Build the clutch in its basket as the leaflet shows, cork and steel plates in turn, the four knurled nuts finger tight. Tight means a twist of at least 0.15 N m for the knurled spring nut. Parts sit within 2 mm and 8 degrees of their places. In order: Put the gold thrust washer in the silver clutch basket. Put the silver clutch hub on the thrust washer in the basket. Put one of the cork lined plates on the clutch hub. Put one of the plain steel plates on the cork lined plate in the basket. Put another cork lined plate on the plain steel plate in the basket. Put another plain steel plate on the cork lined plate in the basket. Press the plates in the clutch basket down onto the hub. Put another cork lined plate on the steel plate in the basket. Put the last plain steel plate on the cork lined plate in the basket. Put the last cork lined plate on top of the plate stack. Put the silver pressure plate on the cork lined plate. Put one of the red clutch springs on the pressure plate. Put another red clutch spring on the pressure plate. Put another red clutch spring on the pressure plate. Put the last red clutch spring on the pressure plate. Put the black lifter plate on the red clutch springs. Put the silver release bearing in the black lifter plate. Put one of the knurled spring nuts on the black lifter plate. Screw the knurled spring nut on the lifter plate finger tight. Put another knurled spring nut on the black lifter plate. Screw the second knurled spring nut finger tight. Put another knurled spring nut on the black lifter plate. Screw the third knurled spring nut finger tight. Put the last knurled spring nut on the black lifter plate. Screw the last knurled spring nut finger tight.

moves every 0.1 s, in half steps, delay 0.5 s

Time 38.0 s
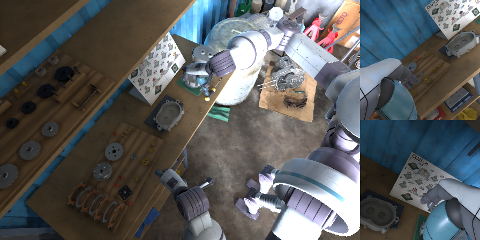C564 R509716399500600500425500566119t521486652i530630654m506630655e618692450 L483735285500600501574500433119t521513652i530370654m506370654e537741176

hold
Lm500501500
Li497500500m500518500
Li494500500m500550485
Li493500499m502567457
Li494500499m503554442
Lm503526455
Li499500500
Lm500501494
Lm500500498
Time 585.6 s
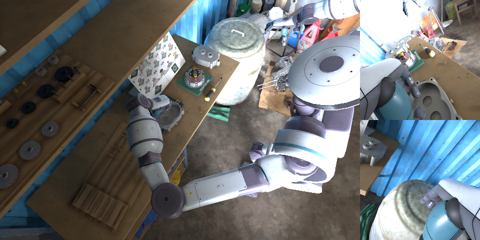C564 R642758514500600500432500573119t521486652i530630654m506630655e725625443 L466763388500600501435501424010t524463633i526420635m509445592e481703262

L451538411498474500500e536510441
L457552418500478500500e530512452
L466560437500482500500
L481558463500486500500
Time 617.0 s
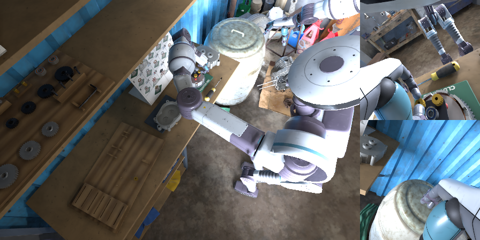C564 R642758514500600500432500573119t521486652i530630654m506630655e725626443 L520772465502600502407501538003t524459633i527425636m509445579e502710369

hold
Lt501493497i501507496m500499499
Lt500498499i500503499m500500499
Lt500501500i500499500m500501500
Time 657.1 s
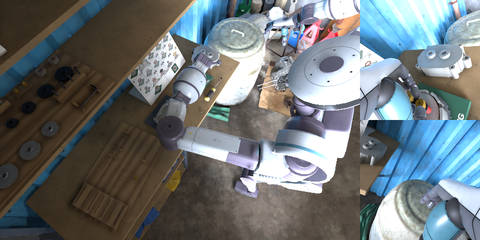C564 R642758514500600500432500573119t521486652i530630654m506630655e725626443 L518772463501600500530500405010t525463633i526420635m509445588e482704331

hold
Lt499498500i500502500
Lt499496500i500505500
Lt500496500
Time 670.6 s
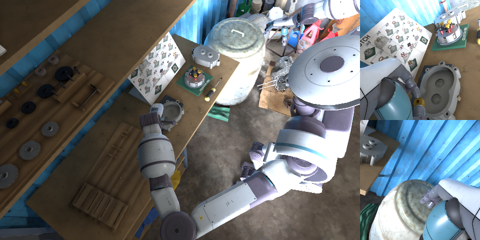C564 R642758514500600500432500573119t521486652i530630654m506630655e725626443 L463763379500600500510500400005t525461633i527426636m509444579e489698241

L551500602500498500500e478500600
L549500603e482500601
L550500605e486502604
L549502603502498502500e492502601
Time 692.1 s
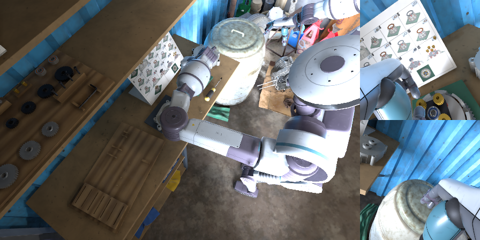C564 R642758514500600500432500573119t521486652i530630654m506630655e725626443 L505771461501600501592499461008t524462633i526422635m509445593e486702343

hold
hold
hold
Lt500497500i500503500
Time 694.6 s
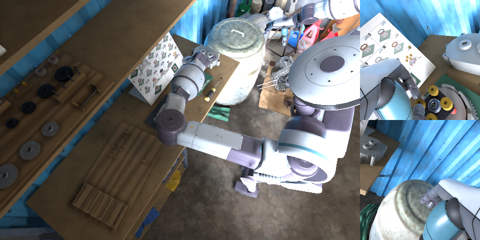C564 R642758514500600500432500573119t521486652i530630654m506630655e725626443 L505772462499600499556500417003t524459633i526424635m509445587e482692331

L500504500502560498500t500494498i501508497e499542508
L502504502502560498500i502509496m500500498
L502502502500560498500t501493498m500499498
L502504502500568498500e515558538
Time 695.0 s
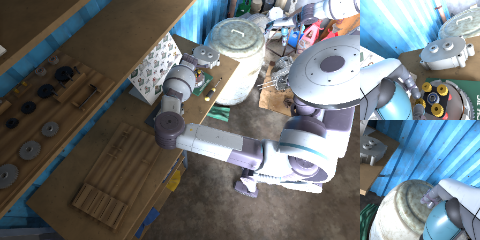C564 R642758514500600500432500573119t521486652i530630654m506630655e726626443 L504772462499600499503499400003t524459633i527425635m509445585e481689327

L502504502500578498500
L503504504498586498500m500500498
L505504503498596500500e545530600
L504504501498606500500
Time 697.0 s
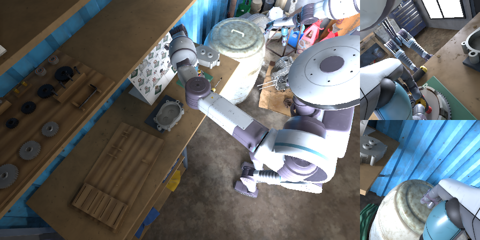C564 R642758514500600500432500573119t521486652i530630654m506630655e725626443 L506771463501600500434501575003t525459633i527425636m509444579e511705380

Lt500503500i500497500
Lt500502500i500498500
L500500500500496500500t500501500
L500496500500478500500
L498494500500454502500
L496496501500424502500m500501503e451510444
L496498501500400500500i499500500m500501507
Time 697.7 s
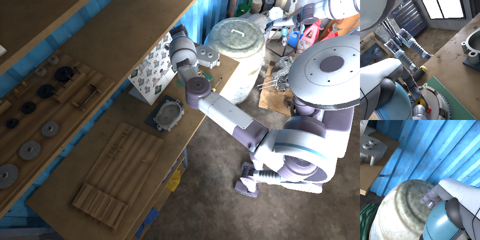C564 R642758514500600500432500573119t521486652i530630654m506630655e725625443 L506772463501600500434501575007t524461633i527423636m509444579e511705380

L494498499502388498500m500500507e419518391
L494498499504386497500m500500508
L495498497504386497500m499500507e423508368
L498498498504388497500m499501506
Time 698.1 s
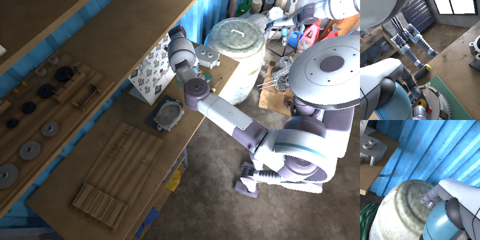C564 R642758514500600500432500573119t521486652i530630654m506630655e725625443 L506771463500600500423500564008t524462633i527422636m509444579e509706377

L498496498504398497500e446484384
L500498498506408497500m500500502e458460404
L500498498506416499500
L500496498506428499500e480432445
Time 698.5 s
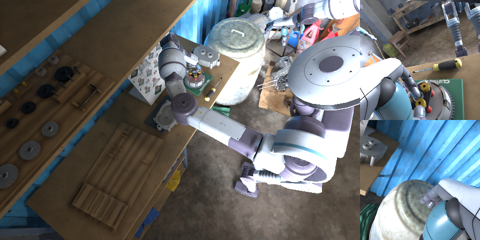C564 R642758514500600500432500573119t521486652i530630654m506630655e725625443 L505771463499600499400499494008t524462633i526422636m509445586e494709358

L502500498504438499500
L500498498504440499500
L502500498502442500500
L502498498502444502500
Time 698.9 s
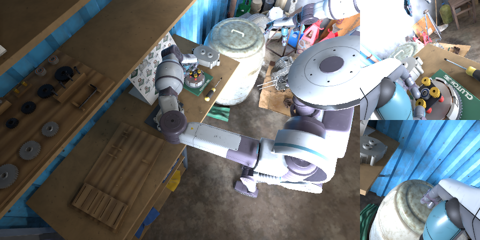C564 R642758514500600500432500573119t521486652i530630654m506630655e725625443 L505771463500600498425499434007t524462633i526422636m508446592e483704337

L502498498500446502500e507454505
L502500498500448500500e497508494
L500502498500442500500e493554495
L499504496500428502500e491592498
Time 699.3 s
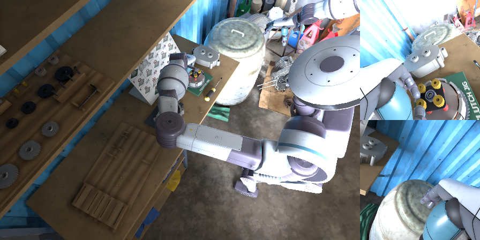C564 R642758514500600500432500573119t521486652i530630654m506630655e725626443 L504771462500600500471500404008t524462633i526422636m508446593e481690329

L498496498501416504500e501598514
L502504498498406502500
L502494502499400504500
L506500501499394504500e535512593
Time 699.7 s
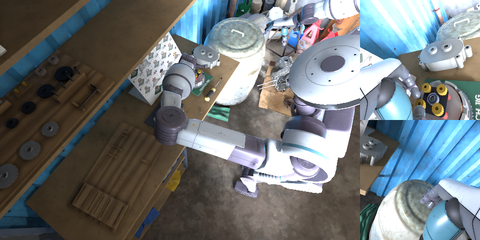C564 R642758514500600500432500573119t521486652i530630654m506630655e725626443 L505771462501600500510500400008t524462633i526422636m508446593e482681329

L506502501497390505500e543504604
L504500501497386505500e553500612
L504500499494388503500e559504611
L504500501494404503500e553508590
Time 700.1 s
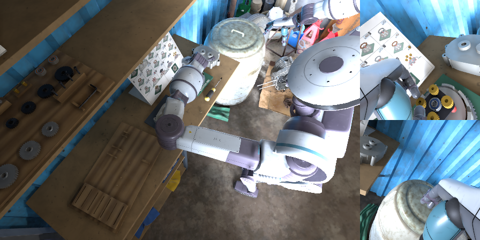C564 R641757514500600500432500573119t521486652i530630654m506630655e725625443 L504771461502600500562499422008t524462633i526422636m508446593e482698331

L504504501494426503500
L504506499496454503500
hold
hold
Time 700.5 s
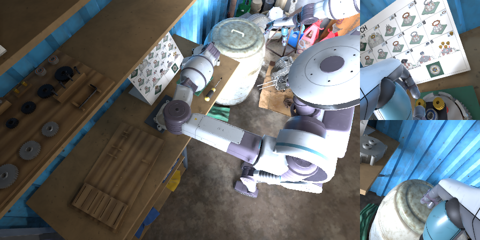C564 R642758514500600500432500573119t521486652i530630654m506630655e725626443 L505771461501600501599499488008t524462633i526422636m508446593e489701350

L500500500498500500500
hold
Li500501500
Lt500496500i501505500
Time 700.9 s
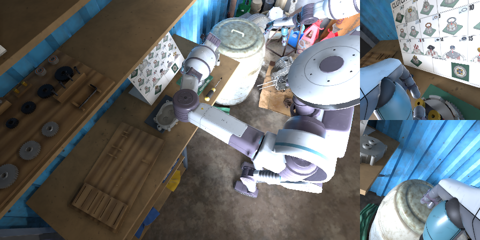C564 R642758514500600500432500573119t521486652i530630654m506630655e725625443 L505772461500600500591500541008t524462633i526422636m508446593e498704364

Lt500495500
Li500502500
Lt500499499i500502498
Lt500497498i500504497m500500497
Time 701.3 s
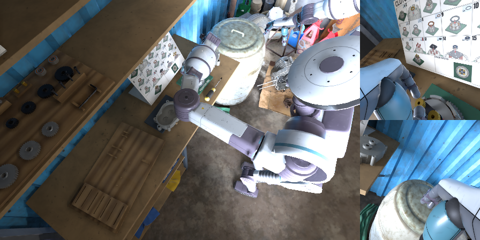C564 R642758514500600500432500573119t521486652i530630654m506630655e725625443 L506772461500600500590500543008t524462633i526422636m508446593e498705365

Lt500498498i501504498m500501496
L498500500500516500500t500497499e492484489
L498498500500538500500m500500497
L498498500500568500500m500499497
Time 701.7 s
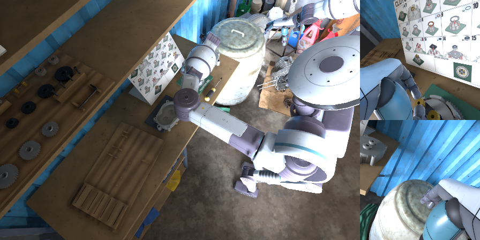C564 R642758514500600500432500573119t521486652i530630654m506630655e725625443 L506772461500600499590500543004t524460634i526424636m508446593e498705365

L498502500500594500500e454466425
L496502499502608498500
L496502499502612498500e449472398
L496502501502612498500
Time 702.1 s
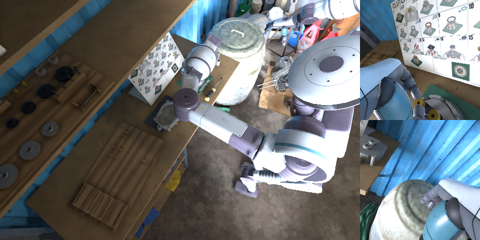C564 R642758514500600500432500573119t521486652i530630654m506630655e725625443 L505772461500600499593501536004t524460633i527425635m508447589e498704364

L498502502504610497500e462490403
L498502500503600495500
L498502500503586495500e481488440
L498502502503578495500e489476461
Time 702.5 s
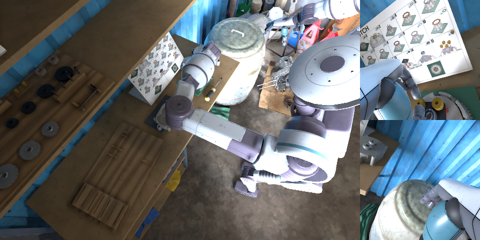C564 R642758514500600500432500573119t521486652i530630654m506630655e725626443 L505772461499600498596500471004t524460633i527425635m508445586e490697351

L500502502502572498500
L500502502502564498500
L498502502501558496500
L498502502501556496500
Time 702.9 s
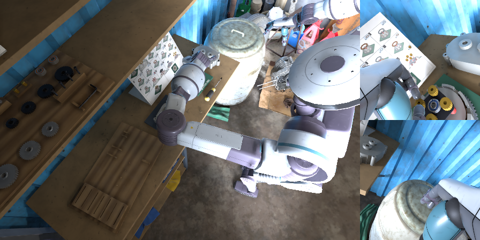C564 R642758514500600500432500573119t521486652i530630654m506630655e726626443 L505772462499600499550500414004t524460633i527425635m508445586e482693333

L498502502502558498500e498538502
L500502502502560498500e502540512
L500502502500560498500
L500502502500562498500
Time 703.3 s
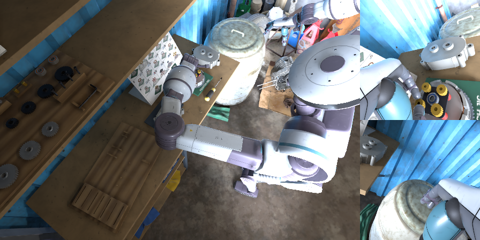C564 R642758514500600500432500573119t521486652i530630654m506630655e726626443 L505772462499600500503500400004t524460633i527425635m508445586e481690327

L500504502498572498500t501496498e519558547
L503504504498580498500
L503504504498590498500e537534589
L504504501498602498500
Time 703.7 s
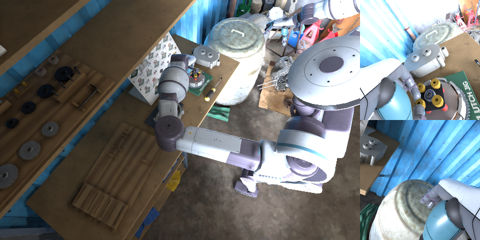C564 R642758514500600500432500573119t521486652i530630654m506630655e725625443 L505772462499600501468500405004t524460633i527425635m508445586e480696328

L505504503498610498500e564506627
L504502501496612501500i500505499m500500498
L506502501496612503500e581482632
L506502499496614503500t501495498m500500497
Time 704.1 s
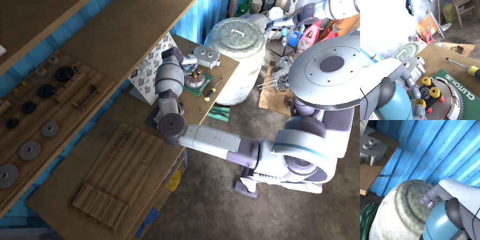C564 R642758514500600500432500573119t521486652i530630654m506630655e725626443 L505771463499600501426500433004t525460633i527425635m508445586e484707336

L504502499496604503500e577476600
L504502499494582503500
L502502500496554503500t500493497i501506498m500500499
L500504500496526503500
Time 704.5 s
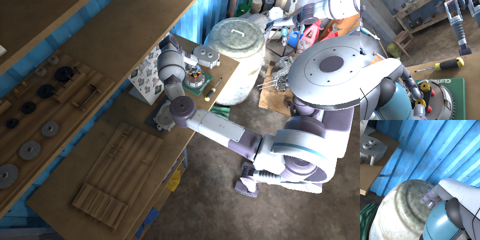C564 R642758514500600500432500573119t521486652i530630654m506630655e725625443 L505772463501600502401501512004t525460633i527425635m508445585e495710359

Lt500492497m500499498
hold
Lt501491496i501507497m500499498
Lt501495498i501504499m500500499
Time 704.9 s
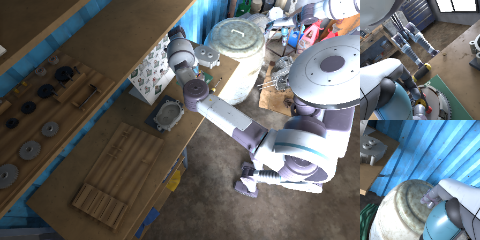C564 R642758514500600500432500573119t521486652i530630654m506630655e725626443 L506771463501600501429500570004t525460633i527425635m508445583e509706377

Lt500499500i500501500m500501501
Lt500501500i500499500
hold
Lt500502500i500498500
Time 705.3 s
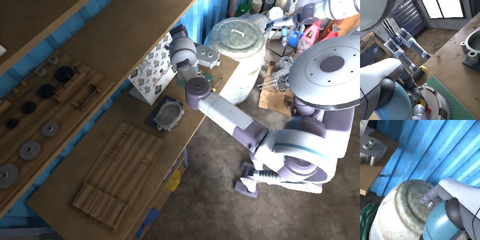C564 R642758514500600500432500573119t521486652i530630654m506630655e725626443 L506771463501600500434500575004t524460633i527425635m508444581e511705380

Lt500502500
Lt500502500i499498500
Lt500501500
L500498500500490500500i499498501
L500494500500468500500
